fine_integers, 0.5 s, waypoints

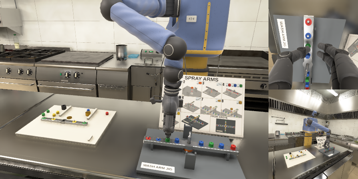R 836 -172 96, 1 0 -100, -100 4 -1, 21, tips 0 -21 175, 15 23 178, -15 23 178. Base. Camera 1563 -193 565, -92 -17 -36, -18 98 0
83585,-17191,9650,-21790,22569,-126,2102,0,-2084,17501,1517,2259,17776,-1517,2276,17836,0,0,0

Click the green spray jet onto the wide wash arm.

82779,-18353,10650,-22002,22523,76,2872,0,-2778,17792,1517,2294,17862,-1517,2317,17827,11,53,2
